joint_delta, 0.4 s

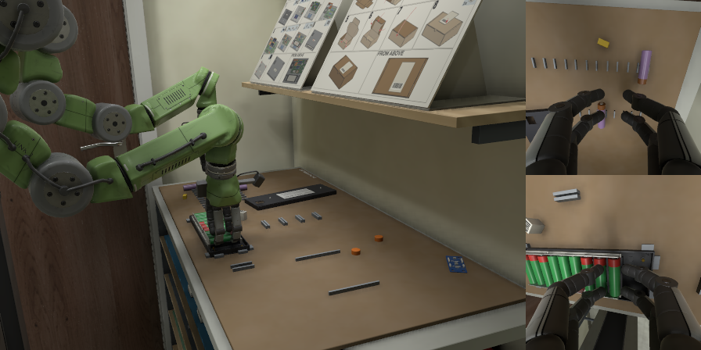R joints -11 -34 61 81 147 131 -123, 395 -74 896, 1 25 -97, 0 -97 -25, 24, tips 19 -21 147, 18 20 146, -18 19 146, -18 -19 146. L joints 21 -15 70 56 124 143 14, 468 344 945, 0 0 -100, -2 100 0, 25, tips 18 21 147, 18 -20 147, -18 -21 147, -18 20 147. Torso joints 768. Base. Camera 183 -1042 1279, 30 92 -25, 95 -32 -5

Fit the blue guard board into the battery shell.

R500499505499495507496501t500500501i500502500m500501500r500499500 L500500500500500500500499t500501500i500500500m500500500r500500500 B500500500
